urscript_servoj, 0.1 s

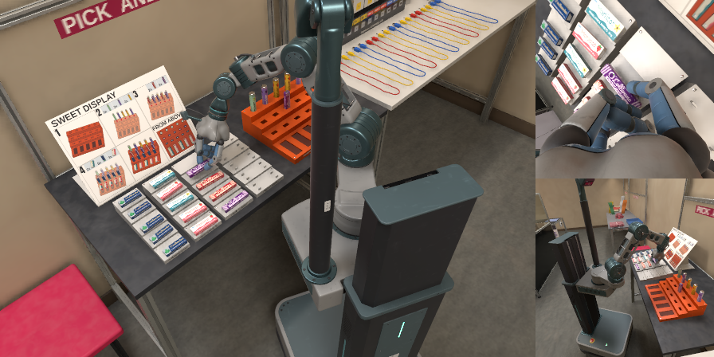R joints 22 -64 31 96 -35 37 133, 438 353 924, -19 44 -88, 36 -80 -48, 0, tips 0 23 127, 18 0 160, 0 -18 94, -17 0 160. Torso joints 575. Base. Camera -615 425 1875, 68 -18 -71, -31 -95 -6
servoj([0.3908, -1.1167, 0.5486, 1.6788, -0.6094, 0.6498, 2.3160])
rq_move(255)
set_thumb([0.000, 0.023, 0.127])
set_index([0.018, 0.000, 0.160])
set_middle([0.000, -0.018, 0.094])
set_ring([-0.017, 0.000, 0.160])
set_torso([0.575])
set_base([0.000, 0.000, 0.0000])

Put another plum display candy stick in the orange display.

servoj([0.4152, -1.1398, 0.5312, 1.6280, -0.6432, 0.7059, 2.3673])
set_thumb([0.000, 0.028, 0.121])
set_index([0.001, 0.000, 0.151])
set_middle([0.000, -0.023, 0.094])
set_ring([-0.001, 0.000, 0.151])
set_base([0.000, 0.000, 0.0004])
